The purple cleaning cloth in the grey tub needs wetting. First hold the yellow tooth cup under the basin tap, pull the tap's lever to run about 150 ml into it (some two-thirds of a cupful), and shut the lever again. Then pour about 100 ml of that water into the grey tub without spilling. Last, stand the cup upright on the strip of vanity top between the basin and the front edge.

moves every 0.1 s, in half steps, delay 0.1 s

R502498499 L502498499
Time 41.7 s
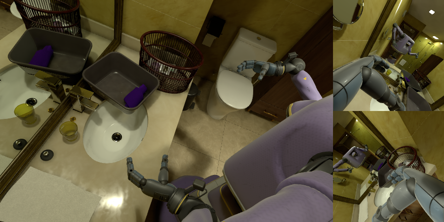C555 R623629398424520439447536577083t517489604i526592607m507592607e721642360 L518635295479530593597497523082t517511604i526408607m507408607e521563238

L502498501
L498498506502502501500
L490500512504506501500
L481504522506512502500
L472506532508516502500
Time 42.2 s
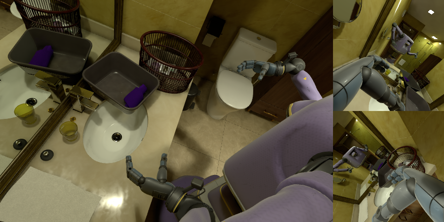C555 R623629398424520439447536577083t517489604i526592607m507592607e721642360 L517635298482528594598498519082t517511604i526408607m507408607e521564238

L462504539507518504500
L454502545505518506500
L444500548503520505500
L434496550503520505500
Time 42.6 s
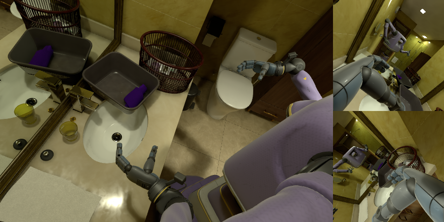C555 R623629398424520439447536577083t517489604i526592607m507592607e721642360 L507637307494524597600500506082t517511604i526408607m507408607e520565237

L423492549500518506500
L416486546496514507500e496502505
L407478540493510508500
L401474532490506507500
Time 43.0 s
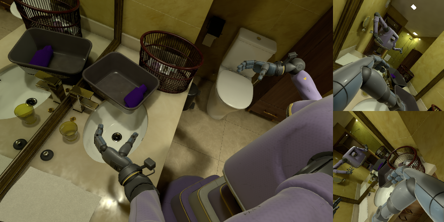C555 R623629398424520439448536577083t517489604i526592607m507592607e721642360 L492635316505524597600504494082t517511604i526408607m507408607e520566238

L400468521490502507500
L401460513490496507500
L405460504488492505500
L412458495489490503500
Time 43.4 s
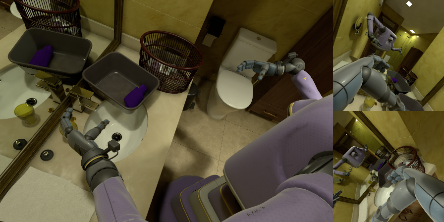C555 R623629398424520439447536577083t517489604i526592607m507592607e721642360 L467629322505532595599509492082t517511604i526408607m507408607e520567238

L422460488491488502500
L434464485494488500500
L450470486496490501500
L466478488498492501500
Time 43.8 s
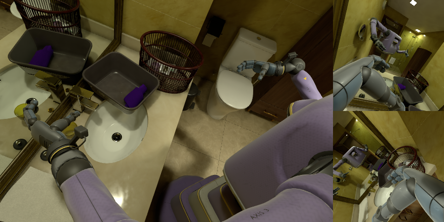C555 R623629398424520439447536577083t517489604i526592607m507592607e721642360 L450621319497538592600509500082t517511604i526408607m507408607e520567238

L482486491498494501500
hold
hold
L504496499
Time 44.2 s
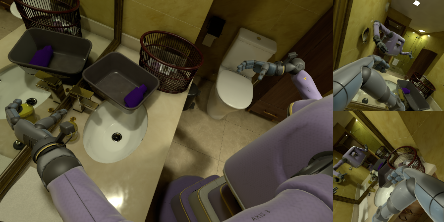C555 R623629398424520439447536577083t517489604i526592607m507592607e721642360 L446619318494539592600509503082t517511604i526408607m507408607e520567238

hold
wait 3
L507494498
hold
L505494497
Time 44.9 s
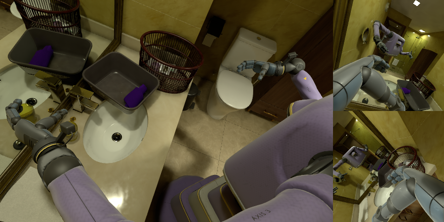C555 R623629398424520439447536577083t517489604i526592607m507592607e721642360 L447619318494539592600509503082t517511604i526408607m507408607e520567238

hold
hold
L504496499
L506496502
L507496506500502500500
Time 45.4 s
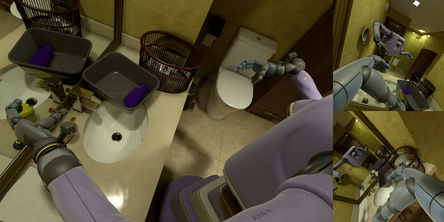C555 R623629398424520439447536577083t517489604i526592607m507592607e721642360 L447619318494539592600509503082t517511604i526408607m507408607e520566238

L509498513502504501500
L509498519501504502500
L511498526501506502500
L511496532501508504500
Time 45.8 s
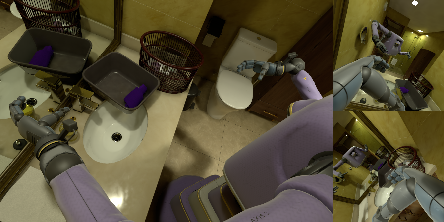C555 R623629398424520439447536577083t517489604i526592607m507592607e721642360 L448619322496539592599510500082t517511604i526408607m507408607e520572237

L509494534501508504500
L507492533500506506500
L508490531502504509500e506564502
L504488528502502509500e510572503
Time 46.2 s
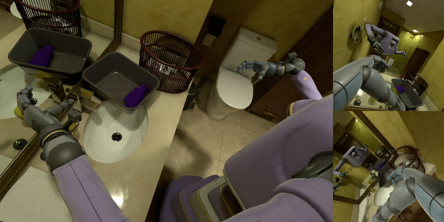C555 R623629398424520439447536577083t517489604i526592607m507592607e721642360 L449619330500538592599514495082t517511604i526408607m507408607e521584237

L498490522500500508500e510580509
L492490514500498508500e514580517
L488496507498496508500e519580522
L486504498496492505500e521580527
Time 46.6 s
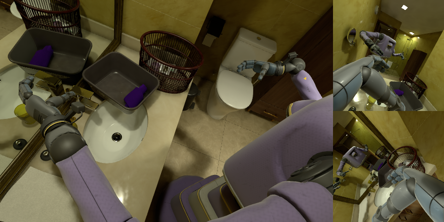C555 R623629398424520439447536577083t517489604i526592607m507592607e721642360 L448618334497538592598519495082t517511604i526408607m507408607e524601240

L486510492498490501500e524576532
L484520485496488499500e527574537
L485530481493488496500e530570542
L488540478492490493500e530562542
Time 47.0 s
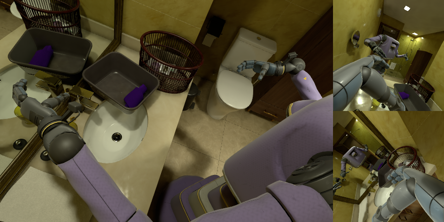C555 R623629398424520439447536577083t517489604i526592607m507592607e721642360 L443622333490542590598520501082t517511604i526408607m507408607e529617247

L494548477493490490500e531556542
L500554479493490488500e531550542
L504556480493492488500e530544542
L509554484494494486500e527536537
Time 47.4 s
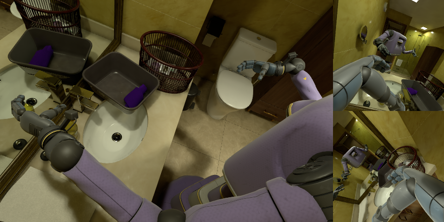C555 R623629398424520439447536577083t517489604i526592607m507592607e721642360 L442632329488547588599513507082t517511604i526408607m507408607e534626254

L512550489494494486500e524528534
L513542491495496488500e521522529
L512534493496498491500e516516523
L510522495498498493500e510510515
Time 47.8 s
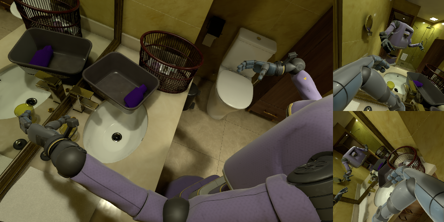C555 R623629398424520439447536577083t517489604i526592607m507592607e721642360 L444644326490552585599503510082t517511604i526408607m507408607e540632261

L507510496e504504507
Le501502504
hold
hold
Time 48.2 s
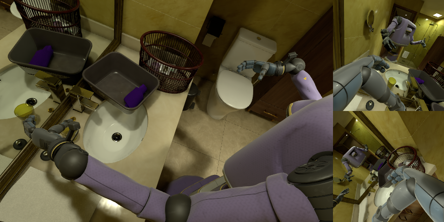C555 R623629398424520439447536577083t517489604i526592607m507592607e721642360 L445648326491553584599500511082t517511604i526408607m507408607e542634263

hold
R502500499 L502500501
R502508499e513502512 L502508499e498510501
R502520499e522508519 L502518499e498522501
R504528499e520518518 L502526499e498534501
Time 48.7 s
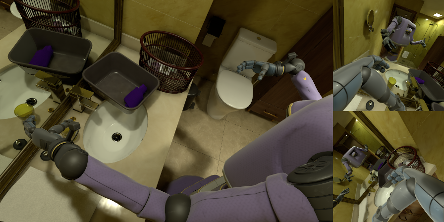C555 R623631398424520439448536577083t517489604i526592607m507592607e724643362 L445650326491553584599500511082t517511604i526408607m507408607e541636263

R504536499e516526515 L502534499e499538504
R502546499e515530513 L502544499e499542504
R502550501e514532510 L502550499e499542504
R502544499e510534509 L502544499e499542502
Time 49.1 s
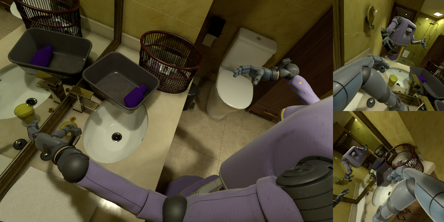C555 R623641398424520438447536577083t517489604i526592607m507592607e727649365 L445659326491553584599500511082t517511604i526408607m507408607e542645263

R502538499e508534509 L502536499e499542502
R502538499e508534509 L502536499498500499500e499542502
R504540499e506534508 L502538499e499542502
R502538499e506536508 L502536499e499542502
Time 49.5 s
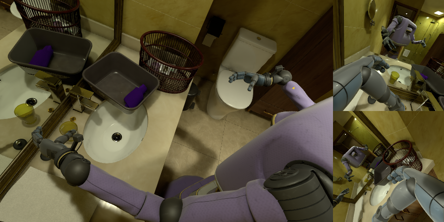C555 R623650398424520439447536577083t517489604i526592607m507592607e729657366 L445668326491553584599500511082t517511604i526408607m507408607e541655264

R502538499e504536507 L502536499e499542502
R502536499e504536507 L502536499e499542502
R502538499e506536508 L502538499e499542502
R502536499e505536510 L502538499e499542502
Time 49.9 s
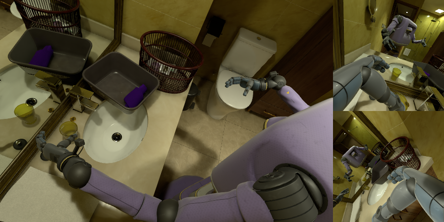C555 R623659398424520439447536577083t517489604i526592607m507592607e730665368 L445677326491553584599500511082t517511604i526408607m507408607e541664264

R502538499e504536509 L502538499e499544502
R502540499e504538507 L502538499e499544502
R502542499e504538507 L502540499e499544502
R502540499e504536509 L502538499e499544502
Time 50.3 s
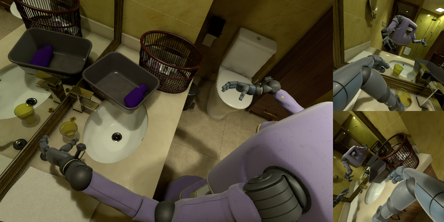C555 R623668398424520438447536577083t517489604i526592607m507592607e732673369 L445686326491553584599500511082t517511604i526408607m507408607e541674264

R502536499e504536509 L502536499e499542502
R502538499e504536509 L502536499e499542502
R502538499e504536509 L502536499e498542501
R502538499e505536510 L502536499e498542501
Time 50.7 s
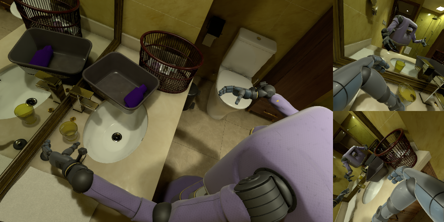C555 R623677398424520438447536577083t517489604i526592607m507592607e733681371 L445695326491553584599499511082t517511604i526408607m507408607e541683264

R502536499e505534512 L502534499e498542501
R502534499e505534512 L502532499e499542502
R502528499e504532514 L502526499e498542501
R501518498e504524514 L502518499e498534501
